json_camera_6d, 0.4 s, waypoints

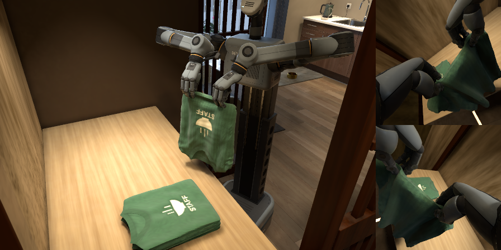R 23 -140 1280, 1 87 50, -47 45 -76, 2, tips 16 41 122, 25 59 124, 6 60 125, -13 53 121. L 141 -95 1196, 0 86 50, 88 -25 41, 2, tips 20 -42 122, 25 -61 125, 6 -60 124, -13 -54 121. Base. Camera 935, -1 -86 -50
{"right": {"position": [0.023, -0.140, 1.280], "rotation": [0.883, 0.226, -0.411, -0.469, 0.446, -0.763], "gripper": 0.002, "thumb": [0.016, 0.041, 0.122], "index": [0.025, 0.059, 0.124], "middle": [0.006, 0.060, 0.125], "ring": [-0.013, 0.053, 0.121]}, "left": {"position": [0.141, -0.095, 1.196], "rotation": [-0.482, -0.438, 0.759, 0.876, -0.245, 0.415], "gripper": 0.002, "thumb": [0.020, -0.042, 0.122], "index": [0.025, -0.061, 0.125], "middle": [0.006, -0.060, 0.124], "ring": [-0.013, -0.054, 0.121]}, "base": [0.000, 0.000, 0.000]}

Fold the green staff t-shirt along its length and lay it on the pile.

{"right": {"position": [0.025, -0.142, 1.280], "rotation": [0.883, 0.227, -0.410, -0.469, 0.446, -0.763], "gripper": 0.000, "thumb": [0.021, 0.067, 0.108], "index": [0.023, 0.040, 0.117], "middle": [0.006, 0.048, 0.120], "ring": [-0.013, 0.053, 0.121]}, "left": {"position": [0.144, -0.096, 1.196], "rotation": [-0.482, -0.438, 0.759, 0.876, -0.245, 0.415], "gripper": 0.000, "thumb": [0.021, -0.069, 0.108], "index": [0.023, -0.041, 0.117], "middle": [0.006, -0.050, 0.120], "ring": [-0.013, -0.054, 0.121]}, "base": [0.000, 0.000, 0.238]}
